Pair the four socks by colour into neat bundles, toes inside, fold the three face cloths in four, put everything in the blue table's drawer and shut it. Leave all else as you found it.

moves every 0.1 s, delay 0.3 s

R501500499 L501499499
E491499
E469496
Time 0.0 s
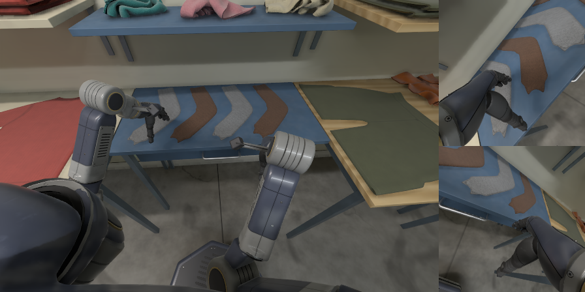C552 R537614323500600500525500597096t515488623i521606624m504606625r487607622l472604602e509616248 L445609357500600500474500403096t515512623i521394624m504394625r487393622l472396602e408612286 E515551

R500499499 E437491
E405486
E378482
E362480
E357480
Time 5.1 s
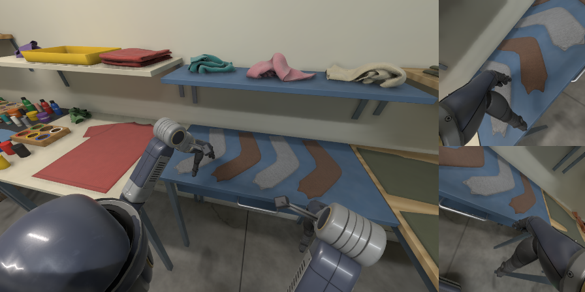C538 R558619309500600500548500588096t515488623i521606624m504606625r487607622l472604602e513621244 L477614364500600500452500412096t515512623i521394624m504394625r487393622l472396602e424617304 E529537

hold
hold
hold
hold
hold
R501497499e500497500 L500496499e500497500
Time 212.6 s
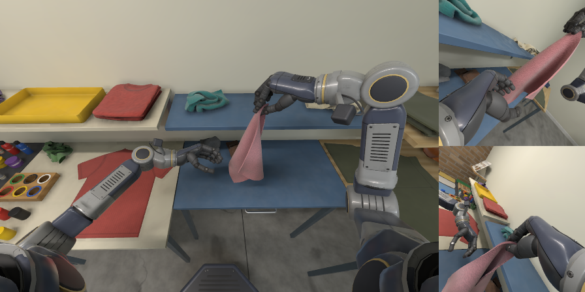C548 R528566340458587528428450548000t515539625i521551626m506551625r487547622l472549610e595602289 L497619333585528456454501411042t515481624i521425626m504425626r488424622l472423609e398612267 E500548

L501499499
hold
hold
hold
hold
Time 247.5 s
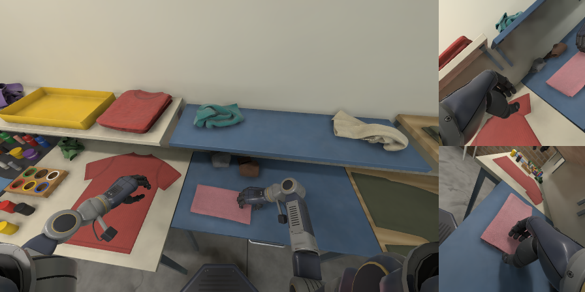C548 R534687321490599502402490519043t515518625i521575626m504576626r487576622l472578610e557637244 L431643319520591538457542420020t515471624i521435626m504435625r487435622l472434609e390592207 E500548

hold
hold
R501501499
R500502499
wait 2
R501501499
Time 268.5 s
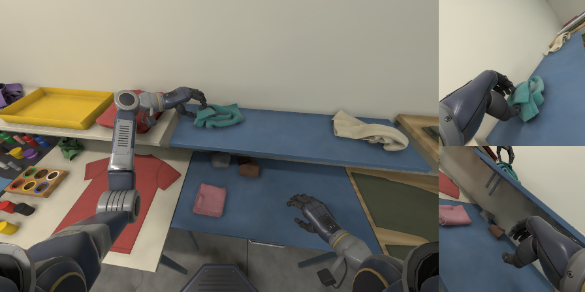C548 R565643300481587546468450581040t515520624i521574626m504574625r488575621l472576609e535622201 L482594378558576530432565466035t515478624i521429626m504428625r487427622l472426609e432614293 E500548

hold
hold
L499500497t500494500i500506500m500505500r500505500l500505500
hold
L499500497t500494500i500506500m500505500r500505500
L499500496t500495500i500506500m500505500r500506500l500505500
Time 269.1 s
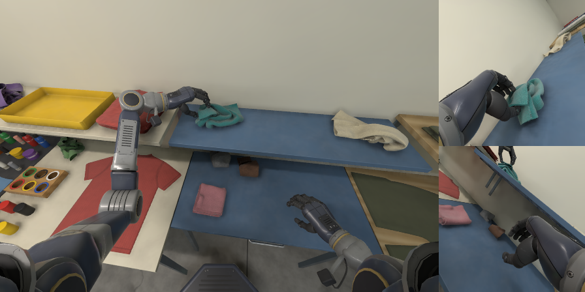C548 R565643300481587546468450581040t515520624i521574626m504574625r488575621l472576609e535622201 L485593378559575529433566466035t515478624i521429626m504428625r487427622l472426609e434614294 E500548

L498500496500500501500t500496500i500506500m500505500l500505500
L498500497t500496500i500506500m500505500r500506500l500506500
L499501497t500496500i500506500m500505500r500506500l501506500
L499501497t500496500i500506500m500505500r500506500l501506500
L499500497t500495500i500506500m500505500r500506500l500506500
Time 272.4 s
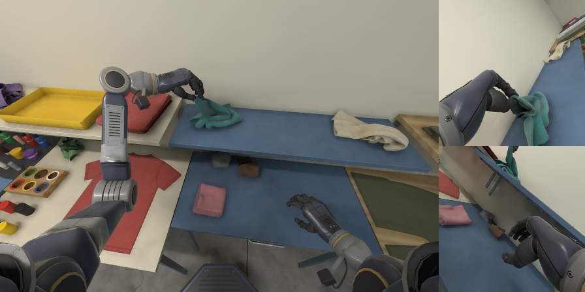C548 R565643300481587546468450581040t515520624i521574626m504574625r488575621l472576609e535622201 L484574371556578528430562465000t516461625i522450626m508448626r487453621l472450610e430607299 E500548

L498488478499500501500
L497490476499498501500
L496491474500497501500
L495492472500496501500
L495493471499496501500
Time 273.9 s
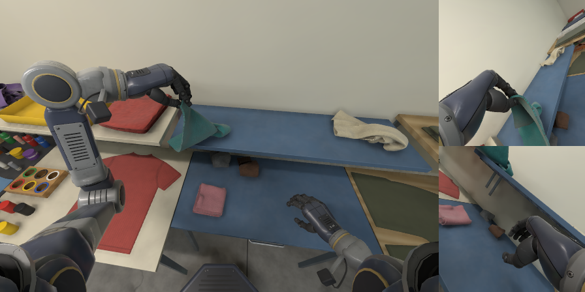C548 R565643300481587546468450581040t515520624i521574626m504574625r488575621l472576609e535622201 L479561340548582532432558455000t516461625i522450626m508448626r487453621l472451610e423607297 E500548

Re504498496 L500500499
Re508497492
hold
hold
hold
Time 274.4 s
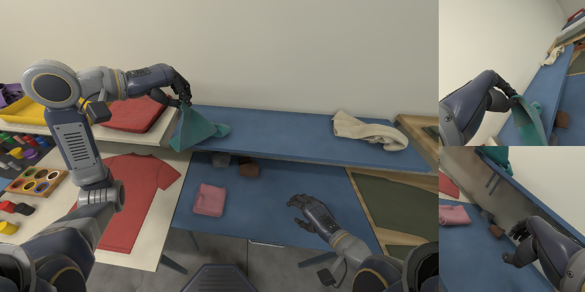C548 R565643300482587546468450581040t515520624i521574626m504574625r488575621l472576609e536622200 L479561340548582532432557455000t516461625i522450626m508448626r487453621l472451610e423607297 E500548

B500499500
B496494497
B488484492
B479473488
R506500495501500501500 B471464484
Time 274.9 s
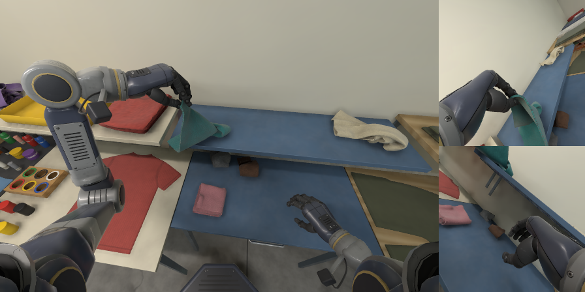C548 R565643300482587546468450581040t515520624i521574626m504574625r488575621l472576609e537621199 L479561340548582532432557455000t516461625i522450626m508448626r487453621l472451610e423607296 E500548

B466458480
B464455478
B464454479
B466457480
B470462482
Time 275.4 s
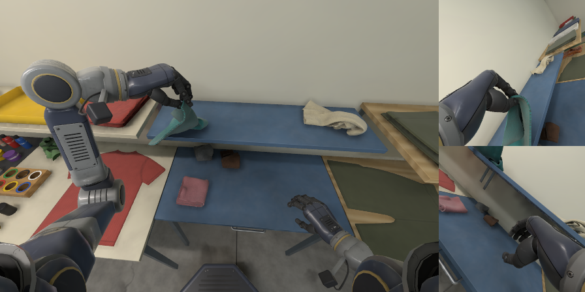C548 R566643299481586547468450580040t515520624i521574626m504574625r488575621l472576609e534621201 L480560339547582532431557455000t516461625i522450626m508448626r487453621l472451610e420607298 E500548

B476470486
B484480491
B493491495
hold
hold
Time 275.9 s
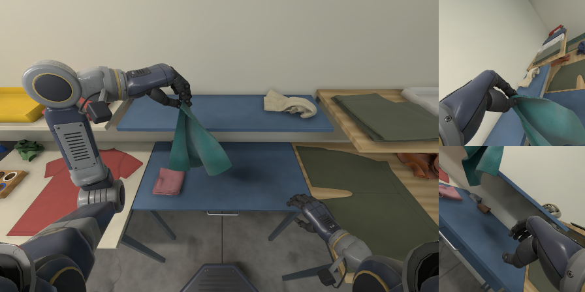C548 R564643301481586547468450580040t515520624i521574626m504574625r488575621l472576609e534621201 L479560340547582532431557455000t516461625i522449626m508448626r487453621l472451610e420607298 E500548

hold
hold
hold
hold
hold
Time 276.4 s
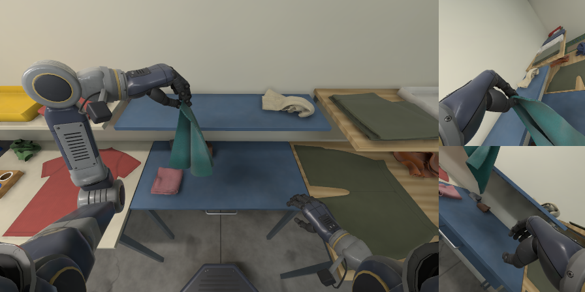C549 R565643300482587546468450581040t515520624i521574626m504574625r488575621l472576609e538621198 L479561340548582532432557454000t516461625i522449626m508448626r487453621l472451610e424607296 E500548

hold
hold
hold
hold
hold
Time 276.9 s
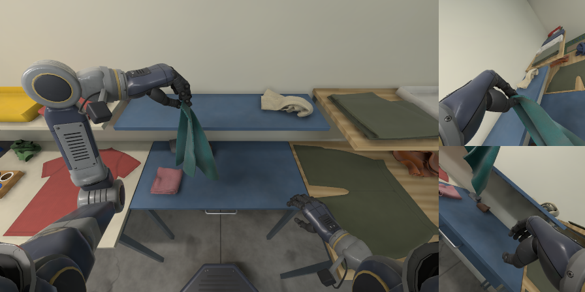C548 R565643300481587546468450581040t515520624i521574626m504574625r488575621l472576609e537621199 L479561340548582532432557455000t516461625i522449626m508448626r487453621l472451610e423607297 E500548

hold
hold
hold
hold
hold
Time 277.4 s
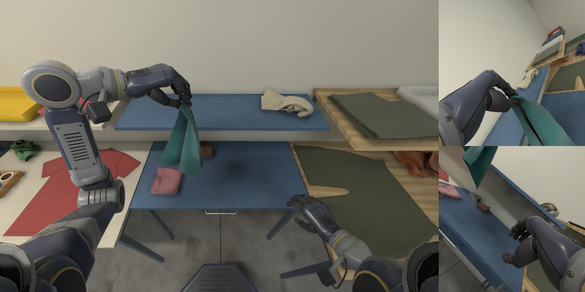C548 R565643300481587547468450580040t515520624i521574626m504574625r488575621l472576609e537621199 L479561340548582532432557455000t516461625i522449626m508448626r487453621l472451610e423607297 E500548

hold
hold
hold
hold
hold
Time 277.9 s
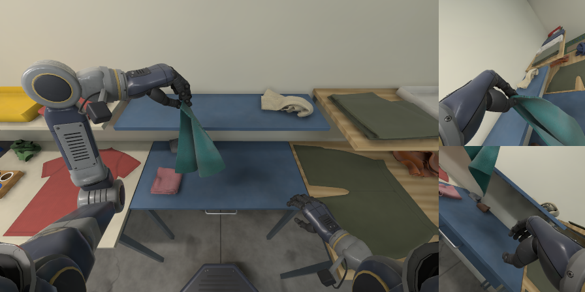C548 R565643300481587547468450580040t515520624i521574626m504574625r488575621l472576609e537621199 L479561340548582532432557455000t516461625i522449626m508448626r487453621l472451610e423607297 E500548

hold
hold
hold
hold
hold
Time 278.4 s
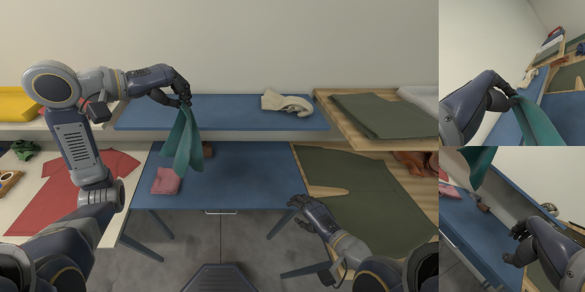C548 R565643300481587546468450580040t515520624i521574626m504574625r488575621l472576609e537621199 L479561340548582532432557455000t516461625i522449626m508448626r487453621l472451610e423607297 E500548

hold
hold
hold
hold
hold
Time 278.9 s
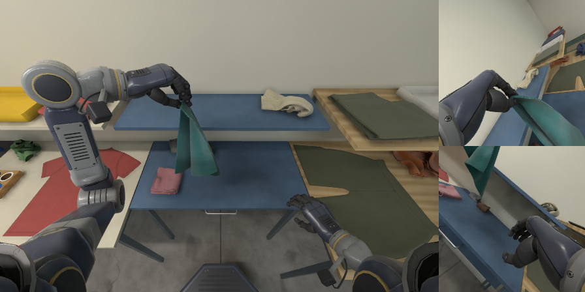C548 R565643300481587546468450580040t515520624i521574626m504574625r488575621l472576609e537621199 L479561340548582532432557455000t516461625i522449626m508448626r487453621l472451610e423607297 E500548

hold
hold
hold
hold
hold
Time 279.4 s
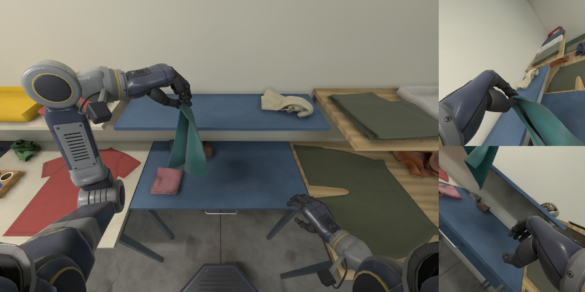C548 R565643300481587546468450580040t515520624i521574626m504574625r488575621l472576609e537621199 L479561340548582532432557455000t516461625i522449626m508448626r487453621l472451610e423607297 E500548

hold
hold
hold
hold
hold
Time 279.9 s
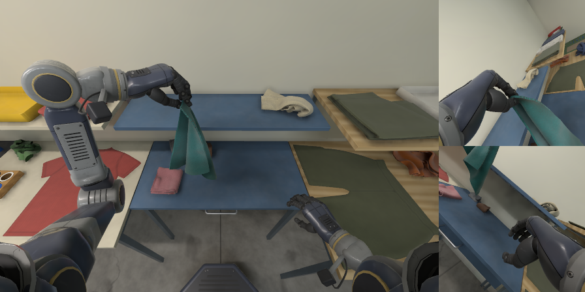C548 R565643300481587546468450580040t515520624i521574626m504574625r488575621l472576609e537621199 L479561340548582532432557455000t516461625i522449626m508448626r487453621l472451610e423607297 E500548

hold
hold
hold
hold
hold
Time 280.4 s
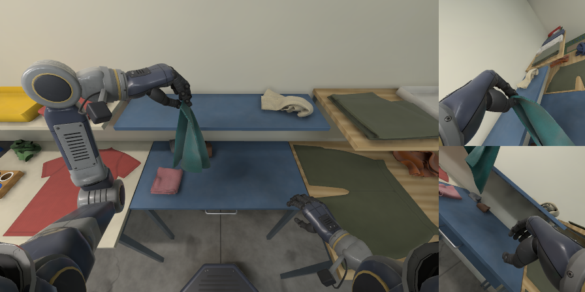C548 R565643300481587546468450580040t515520624i521574626m504574625r488575621l472576609e537621199 L479561340548582532432557455000t516461625i522449626m508448626r487453621l472451610e423607297 E500548

hold
hold
hold
hold
hold
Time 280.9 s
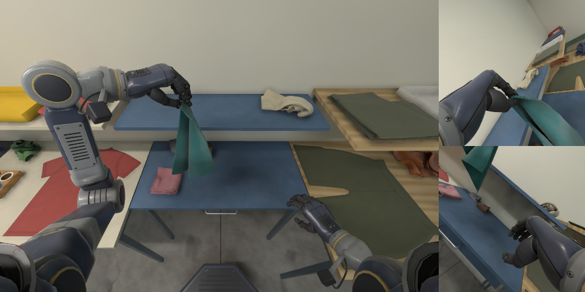C548 R565643300481587546468450580040t515520624i521574626m504574625r488575621l472576609e537621199 L479561340548582532432557455000t516461625i522449626m508448626r487453621l472451610e423607297 E500548

hold
hold
hold
hold
hold
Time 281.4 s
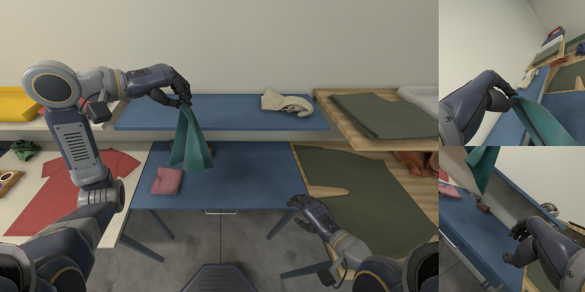C548 R565643300481587546468450580040t515520624i521574626m504574625r488575621l472576609e537621199 L479561340548582532432557455000t516461625i522449626m508448626r487453621l472451610e423607297 E500548

hold
hold
hold
hold
hold
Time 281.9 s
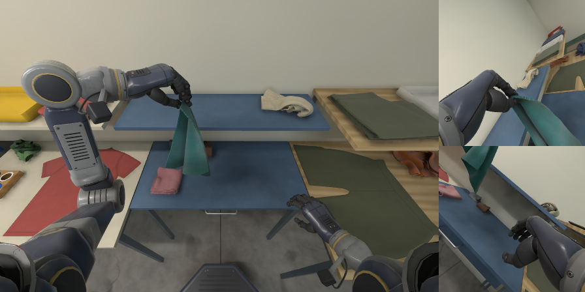C548 R565643300481587546468450580040t515520624i521574626m504574625r488575621l472576609e537621199 L479561340548582532432557455000t516461625i522449626m508448626r487453621l472451610e423607297 E500548

hold
hold
hold
hold
R498498500499499501500
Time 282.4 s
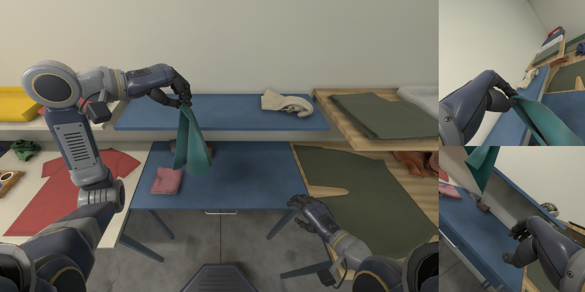C548 R565643300481587546468450580040t515520624i521574626m504574625r488575621l472576609e537621199 L479561340548582532432557455000t516461625i522449626m508448626r487453621l472451610e423607297 E500548

R496497503497498503500
R492494507495497505500
R488492510493496507500
R485490513491494510500
R484488514489494511500
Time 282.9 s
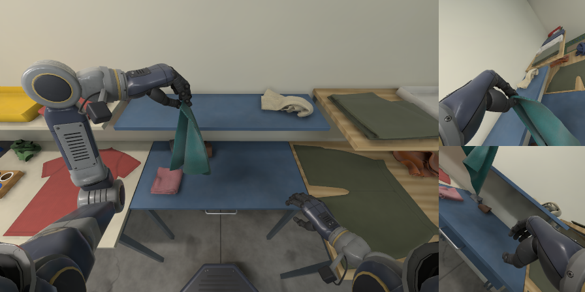C548 R564642301478587543468452581040t515520624i521574626m504574625r488575621l472576609e538622200 L479561340548582532432557455000t516461625i522449626m508448626r487453621l472451610e423607297 E500548

R483488515489494512500
R482488515489494512500
R482488515489495512500 L500499498
R482489515489495512500
R482489515489495512500
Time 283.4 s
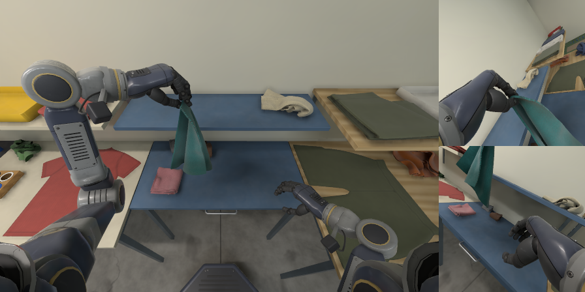C548 R554636308456587523468461586040t515520624i521574626m504574625r488575621l472577609e547632215 L479561340548582532432557455000t516461625i522449626m508448626r487453621l472451610e423607296 E500548

R482489515489496513500
R482489515489497513500
R482489515490497513500
R482490515490497513500
R482490515489497513500
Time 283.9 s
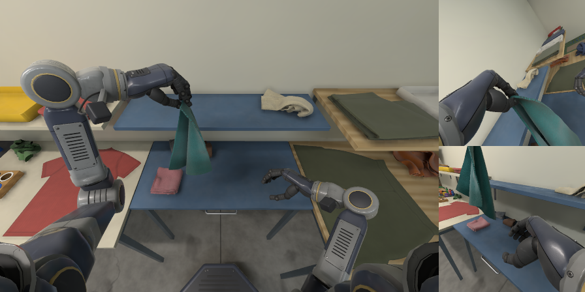C548 R543630316435576500468473591040t515520624i521574626m504574625r488575621l472577609e551637236 L479561340548582532432557455000t516461625i522449626m508448626r487453621l472451610e423607296 E500548

R482490515489498513500
R482490514490499513500
R481490514490499513500
R482490514489499513500
R482490514489499514500
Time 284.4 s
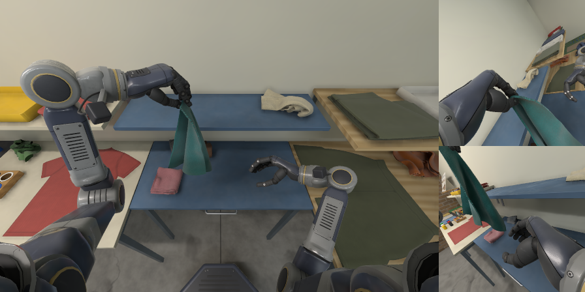C548 R533625324421558483468483593040t515520624i521574626m504574625r488575621l472577609e551637249 L479561340548582532432557455000t516461625i522449626m508448626r487453621l472451610e423607296 E500548

R482491514490500514500
R483492512491501512500
R485493510492501510500
R490494506495500507500
R494496503497500504500
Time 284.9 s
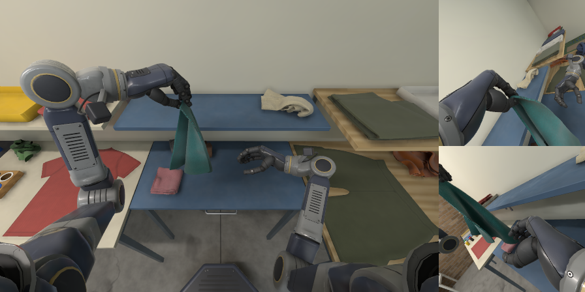C548 R521618333408529472469496595040t515520624i521574626m504574625r488575621l472577609e550635256 L479561340548582532432557455000t516461625i522449626m508448626r487453621l472451610e423607296 E500548

R498499501498501502500
hold
hold
hold
hold
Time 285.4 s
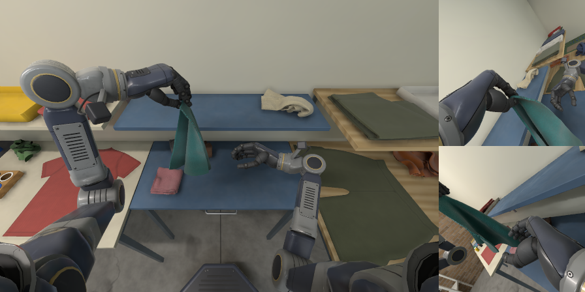C548 R517616335406517470470500595040t515520624i521574626m504574625r488575621l472577609e549635257 L479561340548582532432557455000t516461625i522449626m508448626r487453621l472451610e423607296 E500548

R500499499
hold
hold
hold
hold
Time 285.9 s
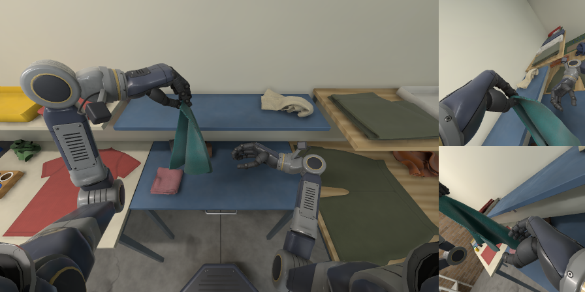C548 R517615335406517471470500595040t515520624i521574626m504574625r488575621l472577609e549635257 L479561340548582532432557455000t516461625i522449626m508448626r487453621l472451610e423607296 E500548

hold
hold
hold
hold
hold
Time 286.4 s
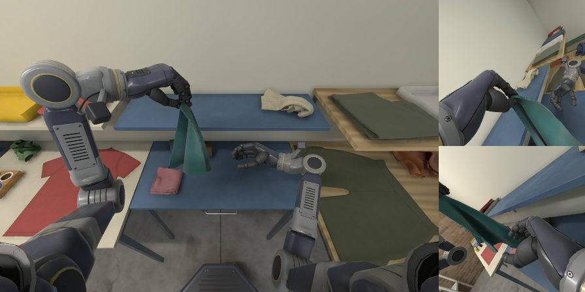C548 R517615335406517471470500595040t515520624i521574626m504574625r488575621l472577609e549635257 L479561340548582532432557455000t516461625i522449626m508448626r487453621l472451610e423607296 E500548

hold
hold
hold
hold
hold
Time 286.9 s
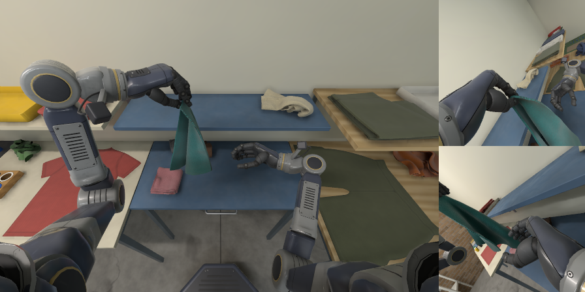C548 R517615335406517471470500595040t515520624i521574626m504574625r488575621l472577609e549635257 L479561340548582532432557455000t516461625i522449626m508448626r487453621l472451610e423607296 E500548

hold
hold
hold
hold
hold
